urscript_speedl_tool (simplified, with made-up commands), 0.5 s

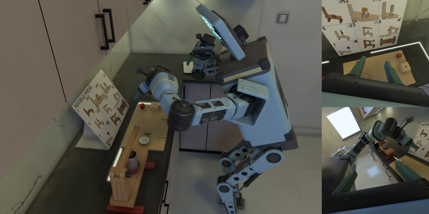R 184 579 1310, -36 27 -89, -90 16 41, 110. L -139 704 1196, -56 77 31, 55 6 83, 54. Base. Camera 931, -2 55 84, 100 3 0

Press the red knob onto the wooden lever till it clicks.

right: speedl(in_tool([0.000, 0.000, 0.000, 0.00, 0.00, 0.00]), a=5)
right: rq_move(0)
left: speedl(in_tool([0.020, 0.181, 0.154, -0.16, -0.52, 0.08]), a=5)
left: rq_move(129)
set_base([0.000, 0.000, 0.000])
